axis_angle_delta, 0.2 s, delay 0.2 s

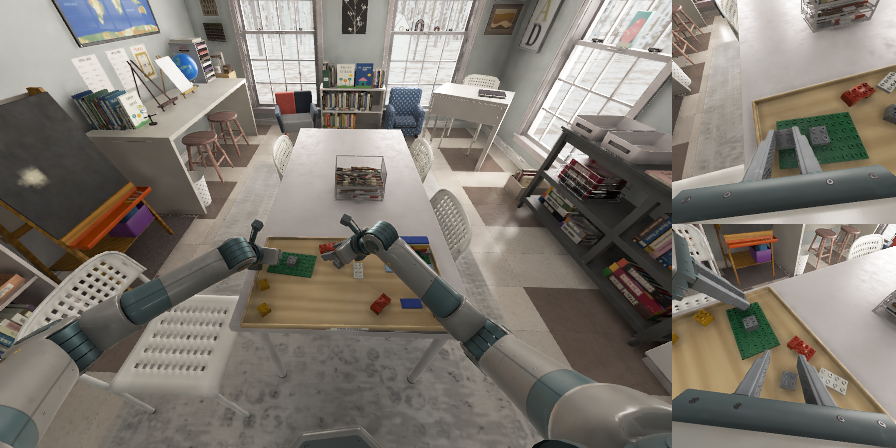R 673 -40 77, 49 45 -74, 68 -74 0, 48. L 701 162 51, 62 -15 -77, -23 -97 0, 30. Base. Camera 138 -7 710, 73 -7 -68, -9 -100 0

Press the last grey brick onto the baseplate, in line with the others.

right position: -0.4 -2.7 -1.2; rotation: 0.00 0.01 -1.00 4.9
left position: 0.0 0.0 -0.1; gripper: 2.0
base: 0.0 0.0 0.0
